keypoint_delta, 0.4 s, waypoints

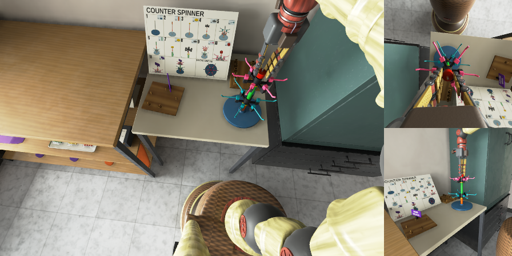R 243 453 429, -1 100 0, -100 -1 -3, 29. Base. Camera 731, 0 91 42, 100 0 0

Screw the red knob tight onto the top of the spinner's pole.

R502501500512499502487499500 B500500500
